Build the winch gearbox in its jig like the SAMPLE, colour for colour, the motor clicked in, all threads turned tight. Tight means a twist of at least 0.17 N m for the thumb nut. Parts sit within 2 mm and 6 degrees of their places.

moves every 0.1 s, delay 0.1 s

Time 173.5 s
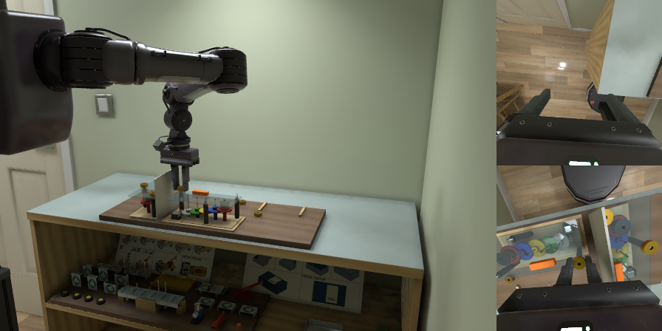C515 R448605557500600500413500549023e487514499 L300559613500600500595500468110e266476549

hold
hold
R501500499500500500500
hold
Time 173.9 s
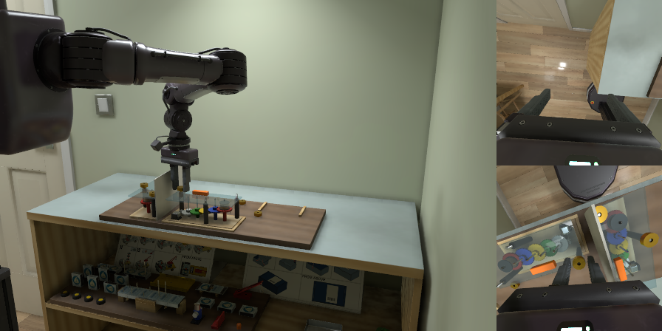C515 R448605557500600500415500553032e487514499 L300559613500600500595500468110e266476549

R500499498
hold
hold
hold
R501499499500478500500
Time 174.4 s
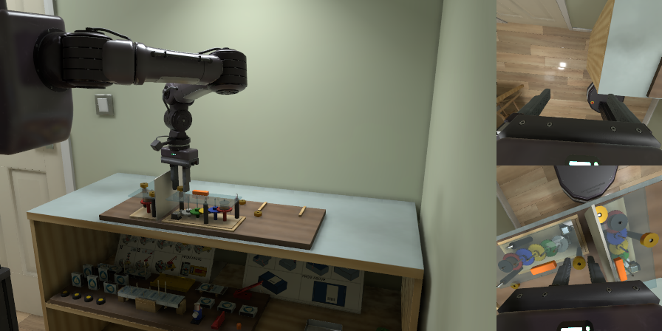C515 R448605557500600500415500553032e487514499 L300559613500600500595500468110e266476549

R500499499501456500500e499493503
R500499499501450501500
R500500499500449500500
R501500499500449500500
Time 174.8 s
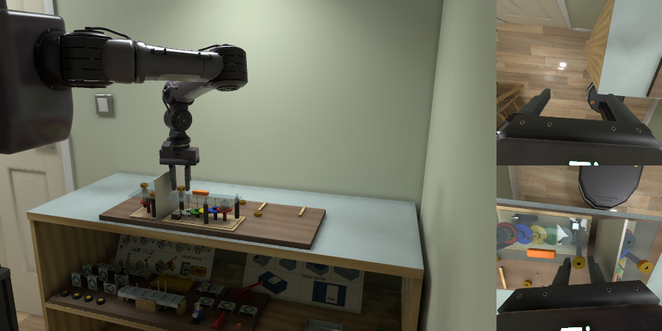C515 R448605557500600500400500504032e487512499 L300559613500600500595500468110e266475549

R500499499500449500500e498493505
R500499498500449500500
R500499499501448500500
R500499499501448500500e498492504
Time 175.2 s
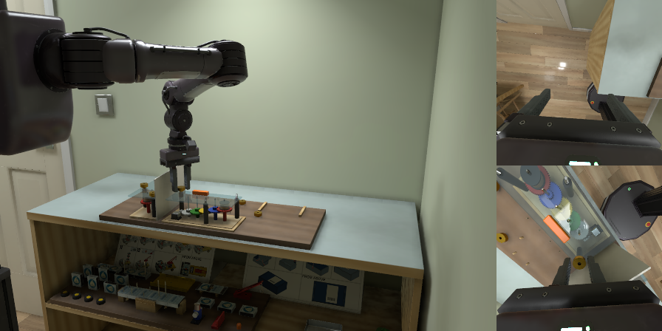C515 R448605557500600500433500425032e487509500 L300559613500600500595500468110e266476549

R500500498500449500500
R500499499500449500500
R500499499500449500500e498490505
R501499499501449500500
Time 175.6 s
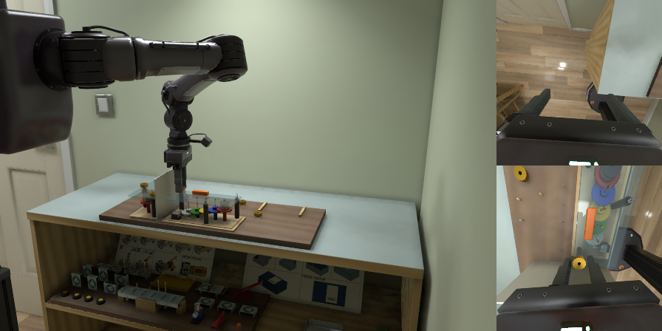C515 R448605557500600500506500400032e486505501 L300559613500600500595500468110e266475549

R500499499501449500500
R500500498500449500500
R500499499500449500500e495491507
R501499499501449500500
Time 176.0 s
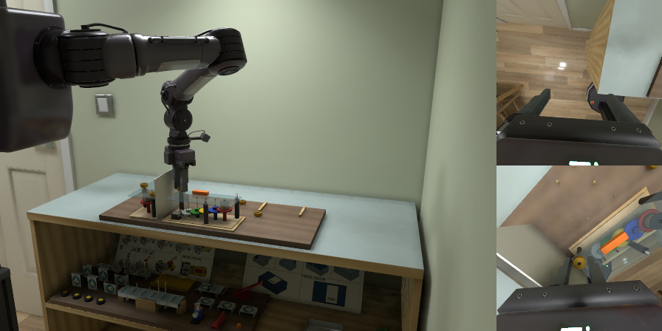C515 R448605557500600500568500426032e486502502 L300559613500600500595500468110e266475549

R500499499501449500500
R501499498500449500500
R501499498500449500500e495489506
R500500499500449500500e497494504
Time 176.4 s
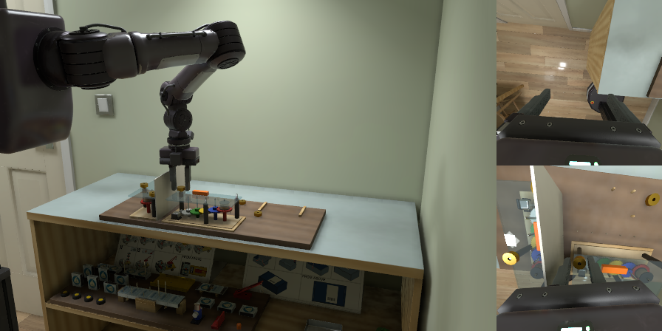C515 R448605557500600500600500496032e485499503 L300559613500600500595500468110e266475549

R500500499500448500500
R500500498500448500500e499500502
R500499499501449500500e501504500
R501499499500449500500
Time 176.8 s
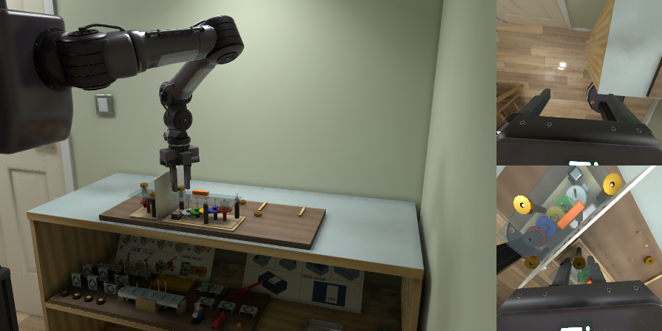C515 R448605557500600500573500568032e484496504 L300559613500600500595500468110e266475549

R501499498500449500500e499499501
R500499499500449500500
R500500498500452500500
R500499500500471500500
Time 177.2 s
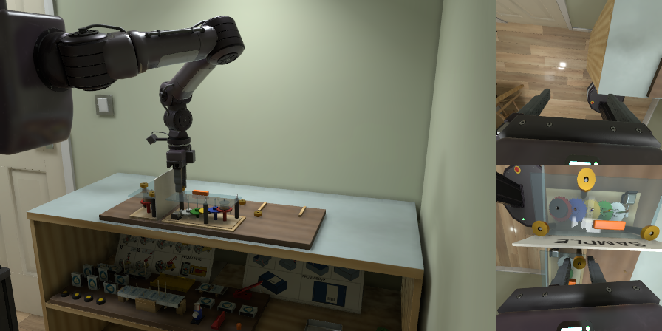C515 R448605557500600500504500600032e483496504 L300559613500600500595500468110e266476549

R500500499500490500500
R500499499
R501499498500500501489
hold
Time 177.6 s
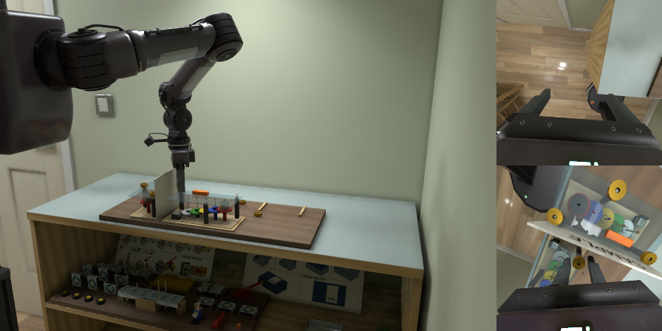C515 R448605557500600500477500597032e483495505 L300559613500600500595500468110e266476549

hold
hold
hold
hold
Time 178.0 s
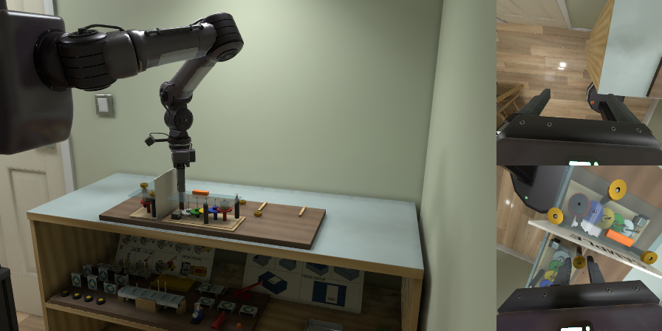C515 R448605557499600500477500597023e483495504 L300559613500600500595500468110e266476549

R500500499500504500500
R500500499500522500500
R500500499500541500500
R500500499500550500500
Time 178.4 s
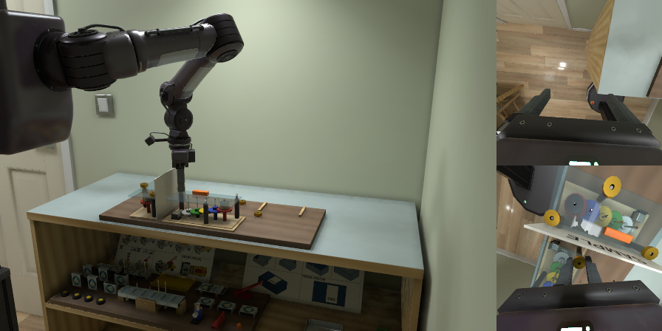C515 R448605557499600500500500600023e484497504 L300559613500600500595500468110e266476549

R500500499500551500500
R500500499500551500500
R500500499500552500500
R500500499500551500500
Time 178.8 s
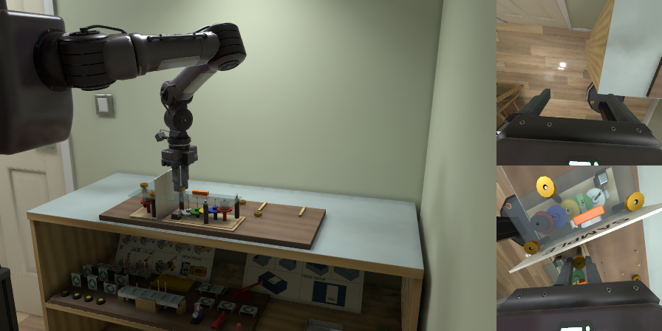C515 R448605557500600500571500571023e486502502 L300559613500600500595500468110e266476549

R500500499500551500500
R500500499500551500500e501506500
R500500499500551500500
R500500499500551500500
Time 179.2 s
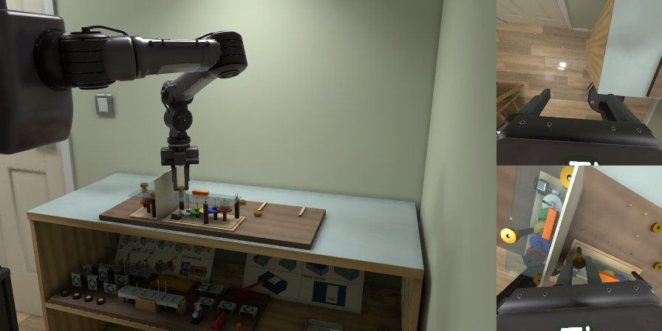C515 R448605557500600500600500510023e486505501 L300559613500600500595500468110e266475549

R500500499500551500500
R500500499500551500500
R500500499500551500500e500506500
R500500499500551500500
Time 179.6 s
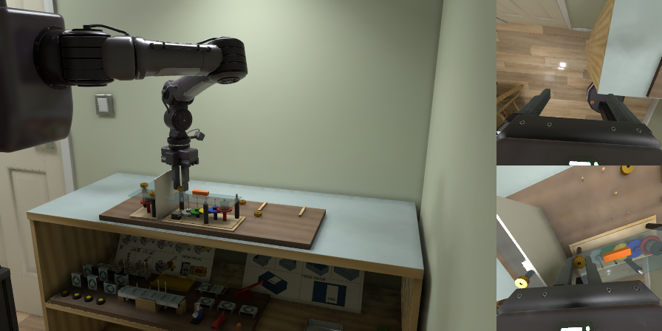C515 R448605557500600500578500437023e487508500 L300559613500600500595500468110e266475549

R500500499500551500500
R500500499500551500500
R500500498500552501500e499506501
R500500498500551501500
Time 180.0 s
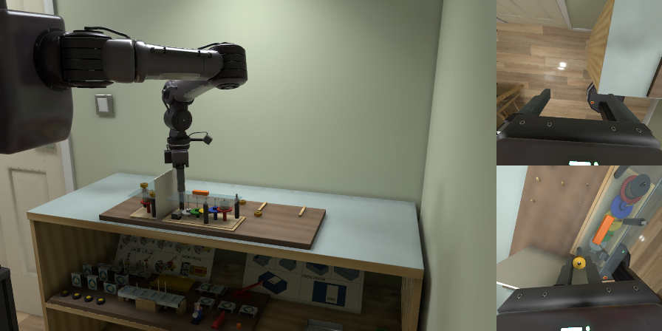C515 R448605557500600500510500401023e487512499 L300559613500600500595500468110e266475549

R500500498500551500500e498497504
R500500498500551500500
R500500498500551500500
R500500498499551500500e498499504
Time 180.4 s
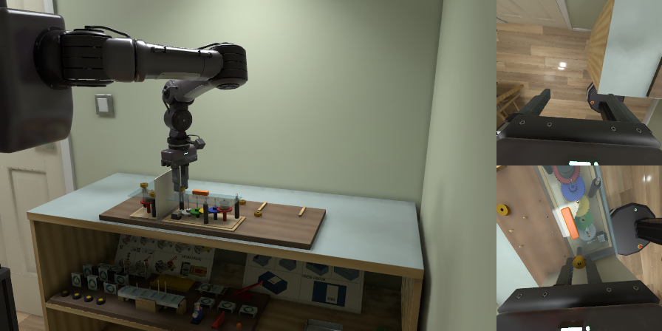C515 R448605557500600501437500422023e487512499 L300559613500600500595500468110e266475549

R500500498499551501500e498495505
R500500498500551500500
R500500498500551500500
R500500499500551501500
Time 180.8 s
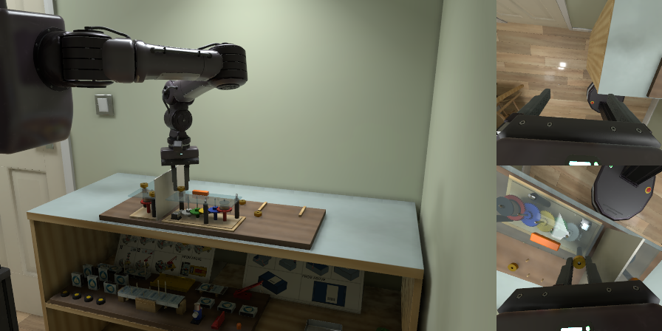C515 R448605557500600500400500499023e487513499 L300559613500600500595500468110e266475549

R501500499500548500509e499505501
R501500499500531500500
R501500499500512500500
hold
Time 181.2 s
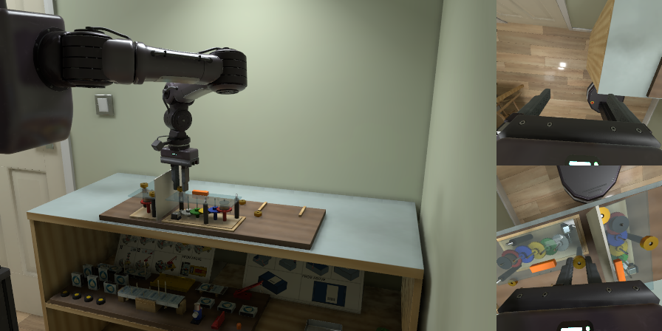C515 R448605557500600500415500553030e487514498 L300559613500600500595500468110e266475549

hold
hold
hold
hold
R500499499500479500500
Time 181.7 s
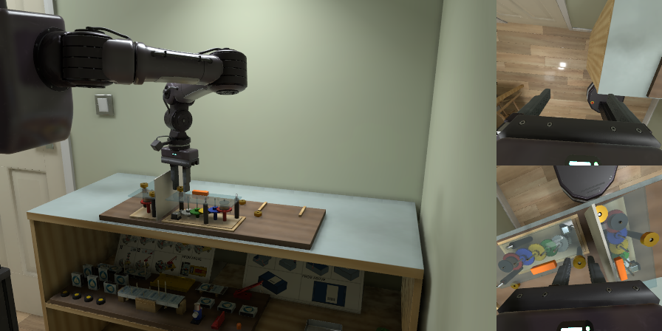C515 R448605557500600500416500554032e487514498 L300559613500600500595500468110e266475549

R500499499500457501500
R500500499500449501500e499494503
R500500499501449500500
R500499499501449500500
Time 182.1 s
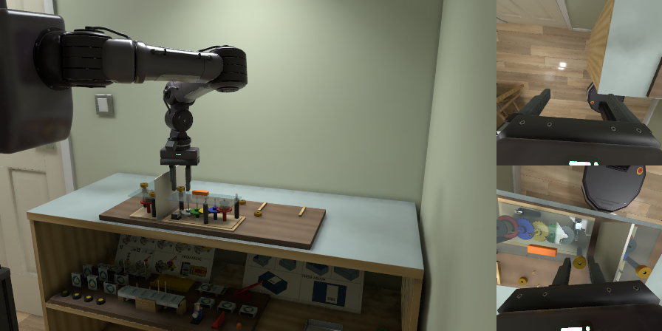C515 R448605557499600500401499485032e487512499 L300559613500600500595500468110e266475549

R500499498500448500500e498492505
R500499499501448500500
R500499499501449500500
R500500498500449500500e497492506
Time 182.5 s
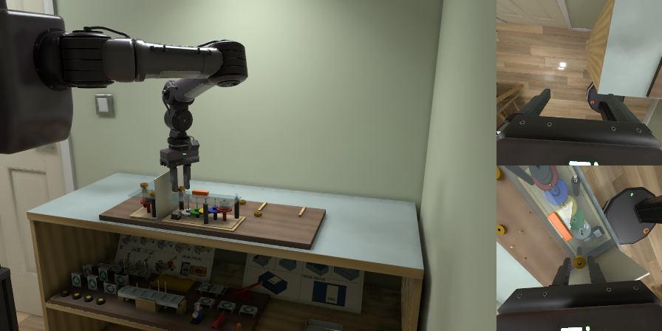C515 R448605557499600500433500425032e487510500 L300559613500600500595500468110e266476549

R500499499500449500500
R500499499501449500500
R500500499501449500500
R501499499501449500500e498491504
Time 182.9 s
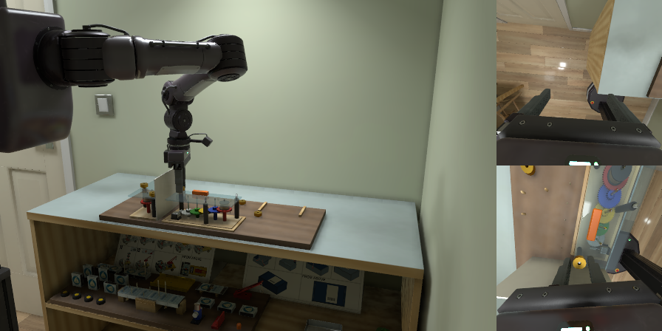C515 R448605557499600500505500400032e486506501 L300559613500600500595500468110e266475549

R501500498500449500500
R500499499500449500500
R500500498501449500500
R500499499501449500500e496490505
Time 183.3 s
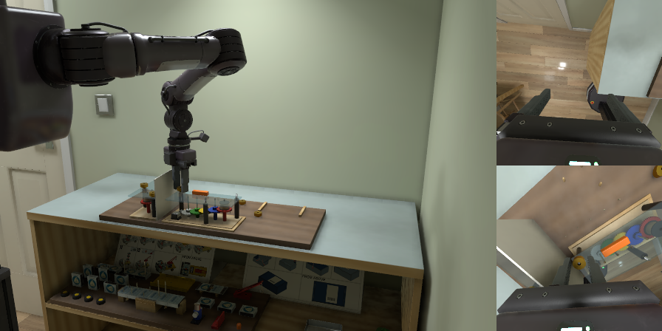C515 R448605557500600500574500433032e486503502 L300559613500600500595500468110e266475549

R500499498500449500500
R500499499500449500500
R500499499501449500500
R500500499501448500500e495491506
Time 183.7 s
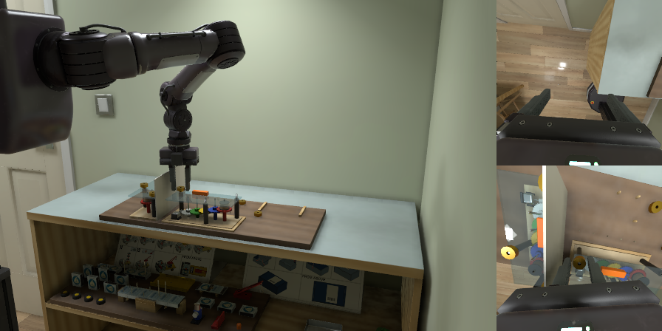C515 R448605557500600500600500505032e484499503 L300559613500600500595500468110e266475549

R500500498500449500500e497496504
R500499499500449500500
R501499498500452500500e498500503
R500499499500470500500
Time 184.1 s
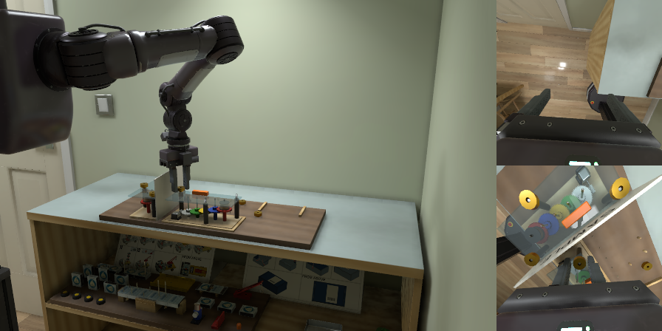C515 R448605557500600500567500574032e483496504 L300559613500600500595500468110e266476549

hold
hold
R501499499500500501487
hold
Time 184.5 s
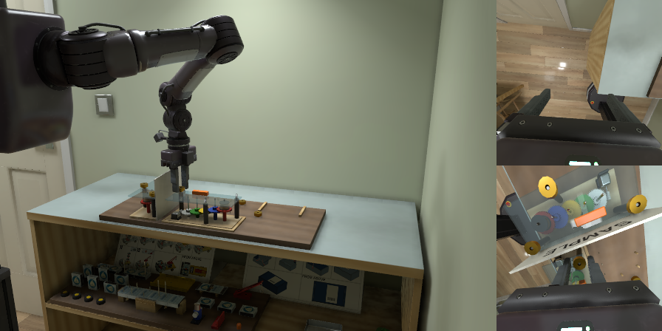C515 R448605557500600500554500584032e483496505 L300559613500600500595500468110e266475549

hold
R500500498
hold
hold
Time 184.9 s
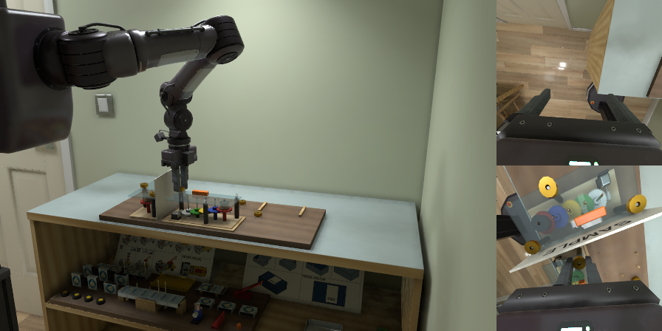C515 R448605557499600500553501585023e484496504 L300559613500600500595500468110e266475549

R500500499500504500500
R500500499500522500500
R500500498500541500500
R500500498500549500500
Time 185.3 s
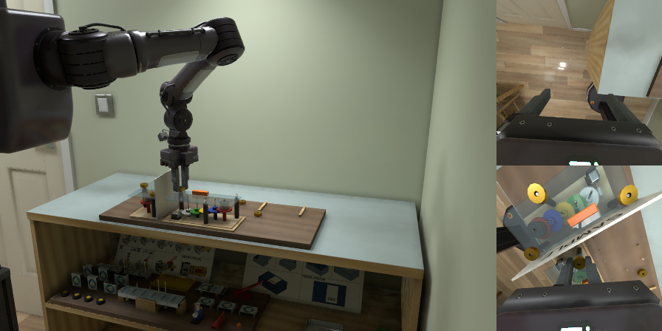C515 R448605557499600500578501563023e484498503 L300559613500600500595500468110e266475549

R500500498500550500500
R500500498500550500500
R500500498500550500500
R500500498499550500500e499506502
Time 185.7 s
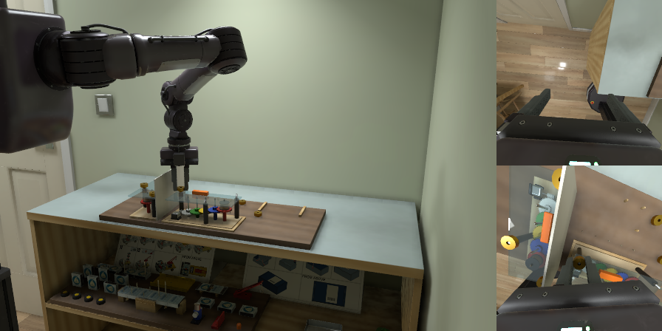C515 R448605557499600500600501501023e486502502 L300559613500600500595500468110e266475549

R500500498499550500500
R499500498500550500500
R499500498500551500500
R499500498499550500500
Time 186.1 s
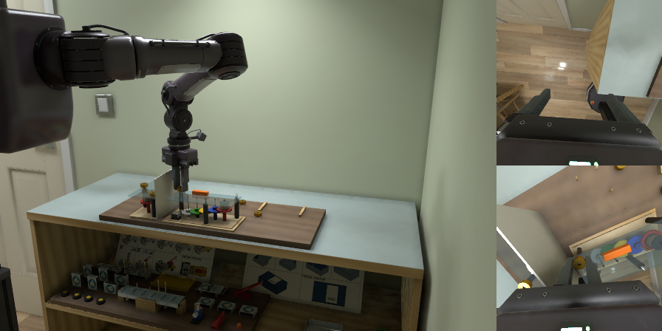C515 R448605557500600501565501424023e487506500 L300559613500600500595500468110e266475549

R499500498499550500500e499507502
R499500499500550500500
R499500499500550500500
R499500499500551501500
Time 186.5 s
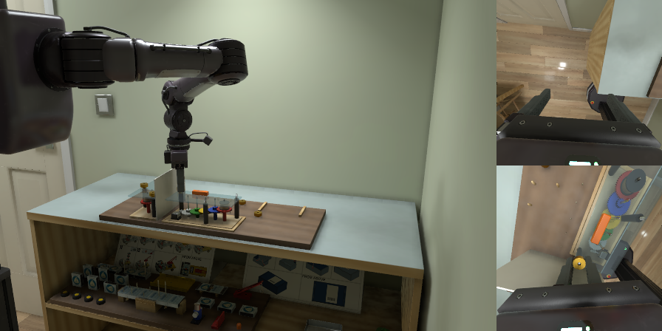C515 R448605557500600500504500400023e487509500 L300559613500600500595500468110e266476549

R499500499500551501500e499506501
R499500499500550501500
R499500499500548501500
R499500499500540501500
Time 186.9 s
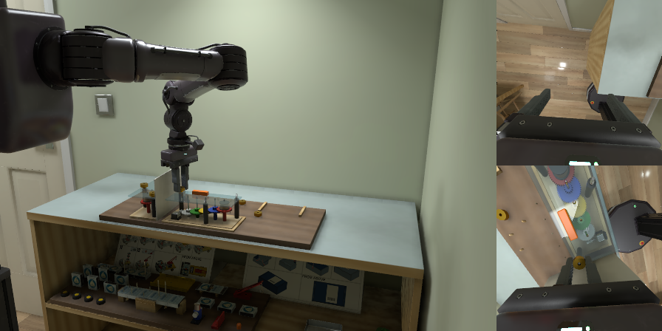C515 R448605557500600500433500425023e487512499 L300559613500600500595500468110e266475549

R499500499499530501500e498499504
R499500499499526501500e498493505
R499500499500525500500
R499500500500525500500
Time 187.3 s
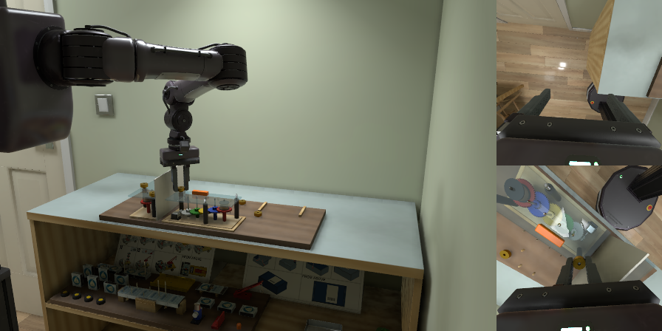C515 R448605557500600500405500468023e487512499 L300559613500600500595500468110e266475549

R500500499500525500500
R500500498500526500500
R500500498500524500500e499501502
R500500498500515501500
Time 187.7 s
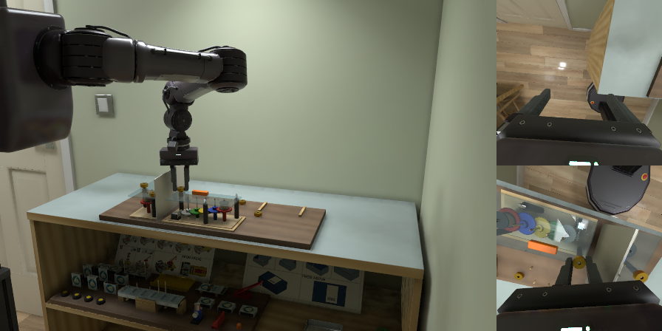C515 R448605557500600500400500500025e487513499 L300559613500600500595500468110e266475549

R500500499500505501510
R500500499500501500508
hold
hold
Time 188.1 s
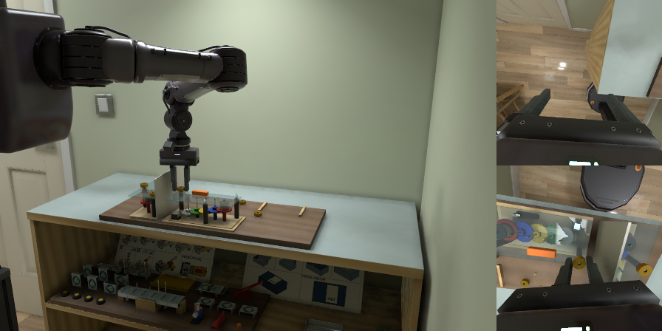C515 R448605557500600500400500509034e487513499 L300559613500600500595500468110e266475549

R500499499
hold
hold
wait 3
R501491499e500493501
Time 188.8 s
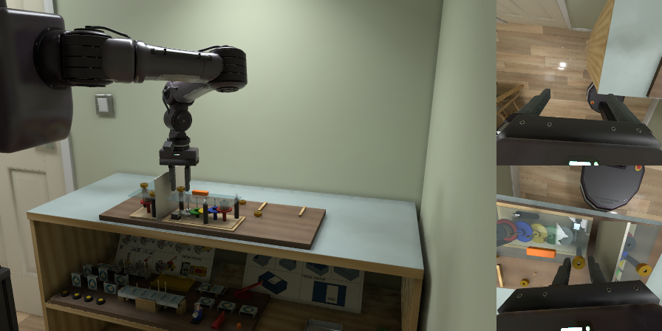C515 R448605557500600500400500509032e487513499 L300559613500600500595500468110e266475549

R503484500500497500500e500485502
R516486505500487500500e501485501
R531493511500476500504e500491500
R539497515500469500500e501493501
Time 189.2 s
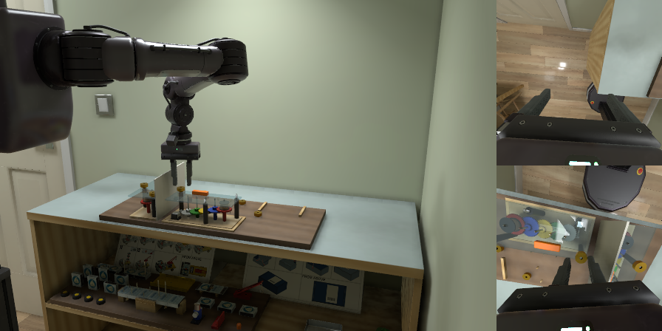C515 R451601558500600500400500500032e488508499 L300560613500600500595500468110e266476549

R541499516501466500500e498494503
R542501515501466500500e497494505
R542500515500466500500
R541502516501466499500
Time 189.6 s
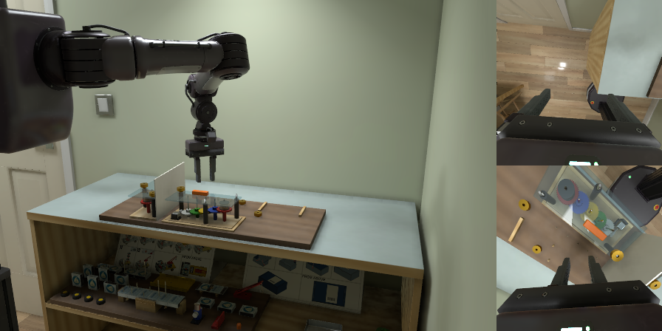C515 R471601566499600500415499447036e487504500 L301559613500600500595500468110e266475549

R541506516501466499500
R540514516500467500500
R536522514500470500500
R526527509501478499500
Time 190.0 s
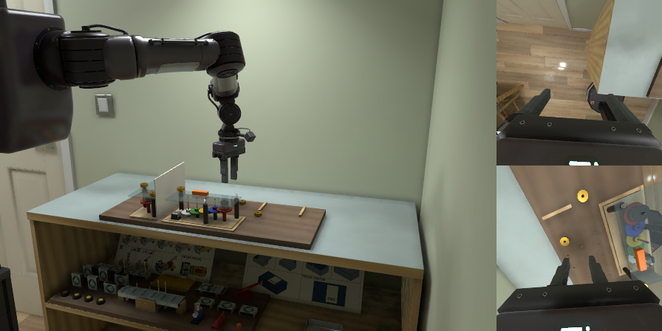C515 R487604573499600499446499416036e484505505 L300559613500600500595500468110e266475549

R515528505501487499500
R506523501501493499500
R501516499
R500508498
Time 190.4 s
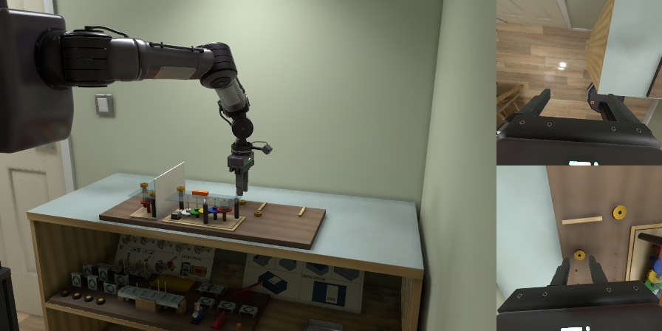C515 R495615577500600500468500405036e479511511 L301559613500600500595500468110e265475549

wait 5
R499499498
hold
hold
hold
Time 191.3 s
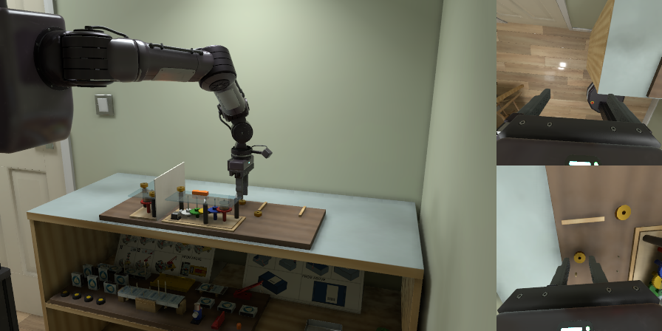C515 R495618577500600500468500405036e479512511 L300559613500600500595500468110e265475549

R500505497500500501500
R499511497
R499513497499500500500
R500510498
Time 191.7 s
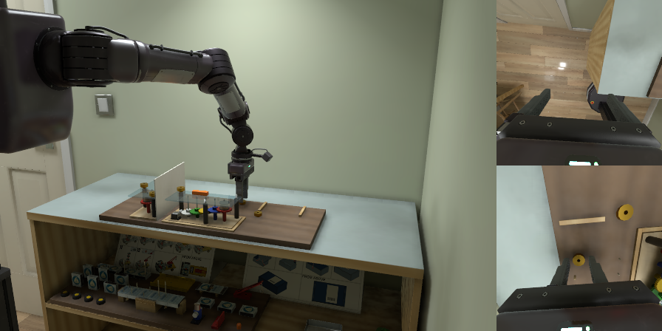C515 R495621576499600500468500405036e478514512 L300559613500600500595500468110e265475549

R499506498
hold
hold
R500499498501500500464
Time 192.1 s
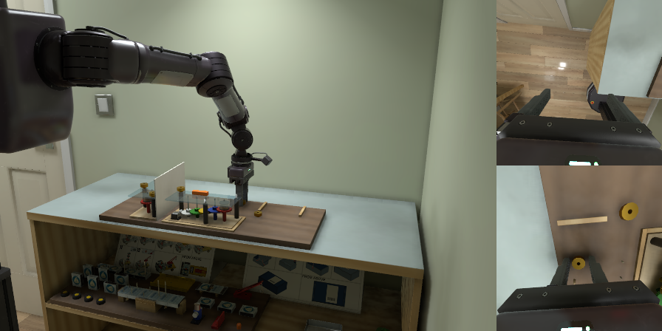C515 R495623576500600499468499405036e477516513 L300559613500600500595500468110e265475549

hold
R500499499
hold
hold
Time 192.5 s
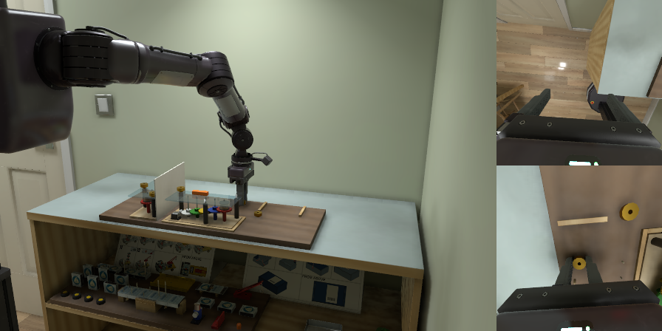C515 R495623576500600500468500405024e477516513 L300559613500600500595500468110e265475549

hold
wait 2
R500491498
R500480497499499500500
R499468495500493500500e507478496
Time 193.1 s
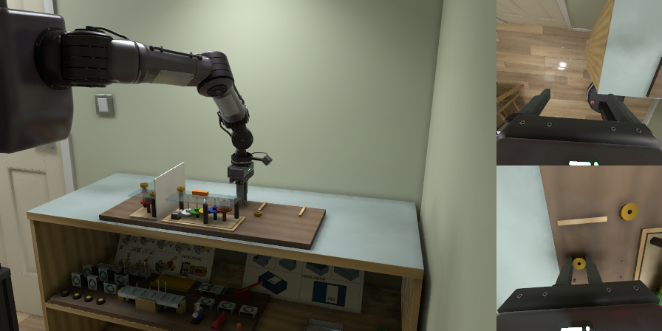C515 R495621576500600500468500405024e479514512 L300559613500600500595500468110e265475549

R499461491500485500500
R499462487500477500500
R498470484500470500500e508484486
R498479483499467501500
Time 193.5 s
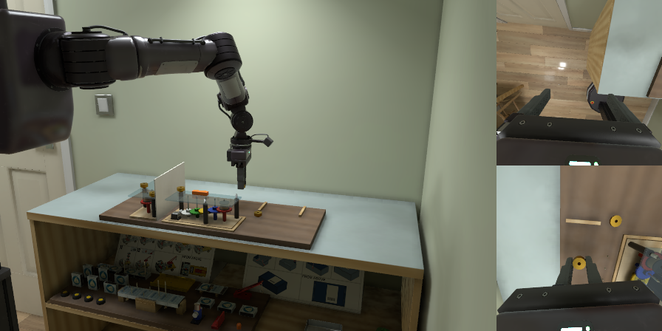C515 R495607573500600500489500401024e483504506 L300559613500600500595500468110e265476549

R498486484500467501500
R498490484500466500500e506496488
R498492484500466500500
R498495483500467500500
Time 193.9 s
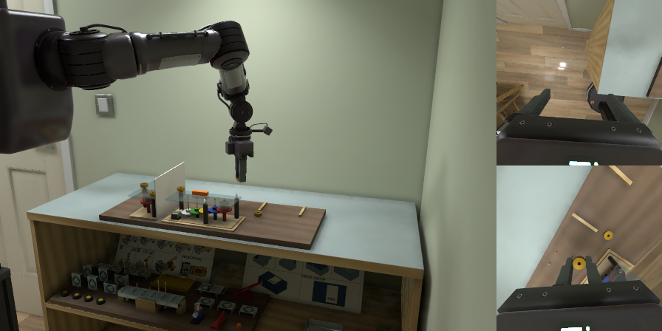C515 R494600567500600500540500408024e487499499 L300559613500600500595500468110e266476549

R498496483500467500500e506500487
R498498483500466500500
R498499484500466501500
R498499484500467501500
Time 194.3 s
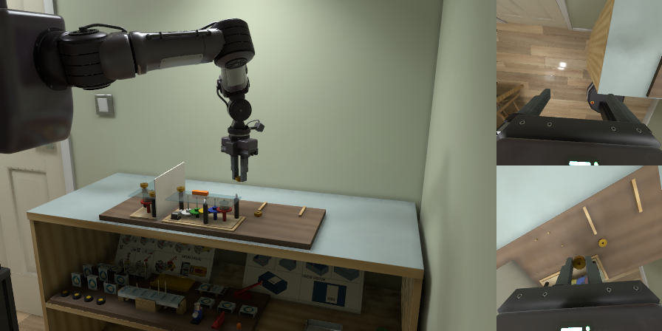C515 R493599559500600500584500445024e491498490 L300559613500600500595500468110e266475549

R498499484500467500500
R498500483500467500500e504503488
R498499484500466500500
R498500483500466500500
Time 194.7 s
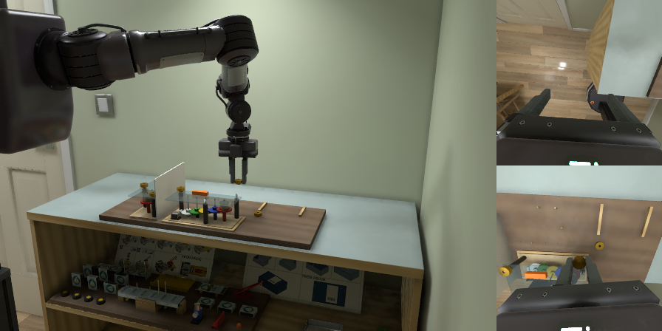C515 R492598553500600500599500487024e492498485 L300559613500600500595500468110e266475549

R498499484500467501500e503503489
R498500485500469501500e503504489
R498501486500472500500e502502491
R498502488500476500500
